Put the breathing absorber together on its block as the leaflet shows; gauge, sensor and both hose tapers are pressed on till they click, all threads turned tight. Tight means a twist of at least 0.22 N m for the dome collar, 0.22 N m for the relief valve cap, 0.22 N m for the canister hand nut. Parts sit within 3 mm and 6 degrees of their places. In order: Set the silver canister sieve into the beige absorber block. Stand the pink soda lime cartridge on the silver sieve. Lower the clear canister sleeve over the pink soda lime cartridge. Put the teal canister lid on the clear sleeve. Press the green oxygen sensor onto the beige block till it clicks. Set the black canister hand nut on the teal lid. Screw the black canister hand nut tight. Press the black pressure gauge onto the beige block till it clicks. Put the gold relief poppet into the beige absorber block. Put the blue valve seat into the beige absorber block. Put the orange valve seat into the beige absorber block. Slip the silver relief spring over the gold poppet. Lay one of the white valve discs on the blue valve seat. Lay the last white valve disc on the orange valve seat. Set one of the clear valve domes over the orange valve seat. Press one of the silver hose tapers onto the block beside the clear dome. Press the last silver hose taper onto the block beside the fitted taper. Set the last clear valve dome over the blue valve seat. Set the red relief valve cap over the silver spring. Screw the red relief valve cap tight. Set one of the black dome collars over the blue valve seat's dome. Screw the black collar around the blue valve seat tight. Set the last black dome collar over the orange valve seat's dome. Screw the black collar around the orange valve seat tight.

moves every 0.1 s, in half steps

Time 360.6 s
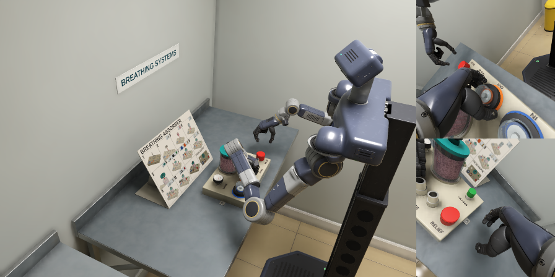C534 R584752621500600500402500521050t515514624i524579625m507580625r491540566l479539559e683725610 L557760556500600499429500430072t515497624i521410625m504410626r487409621l472409609e554729469

L504500501500406500500e582556463
L503502503502406501500
L503506503500408500500t500496500i500504500m500504500r500505500l500505501
L501508502500418500500t500495500m500505500l500505501
L501508502499432502500i500505500m500505500r500506500l500504500
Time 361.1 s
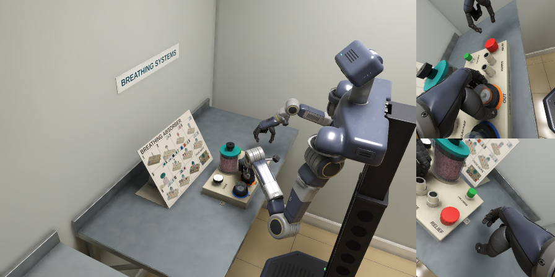C534 R584752621500600500402500521050t515514624i524579625m507580625r491540566l479539559e683725610 L558761557501600501512501401065t515493624i521413625m504413626r487414621l473416611e578742464

L500504500499460502500t500496500i500505500m500500499r500505500l500499499
L501502498500490500500t499500500i500505500r500505500l499497498
L499502496498526499500t500501500i500500499r500505500l499497498
L500502494498556501500t501493500i500503500m500503500r500502500l499500498
L500502492500578500500t501484499i500507500m500505500
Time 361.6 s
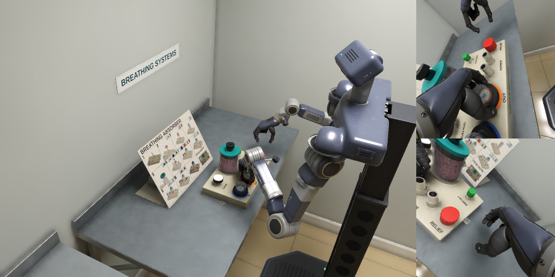C534 R584752621500600500402500521050t515514624i524579625m507580625r491540566l479539559e683725610 L558762557500600499495499400063t516492624i521415625m504413625r487420621l473418611e578742464

L500500492500590500500t501478498i500511500m500506500
L500500494500594500500t500480498m500506500r500501500
L498500493501594498500t500480498i499513499m500508499r501504500l500501500
L497500495501594498500l500502500
L497500495500594500500t499480498
